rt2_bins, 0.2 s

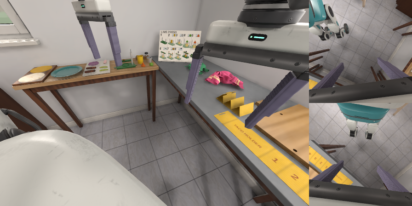R 370 28 232, 0 0 -100, 0 100 0, 128. L 375 445 269, 0 0 -100, 0 100 0, 128. Base. Head 35 42. Camera 136 49 408, 62 43 -66, 57 -82 0

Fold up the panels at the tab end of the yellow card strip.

0 128 127 128 128 128 128 0 129 128 128 128 128 128 0 149 127 111 128 128
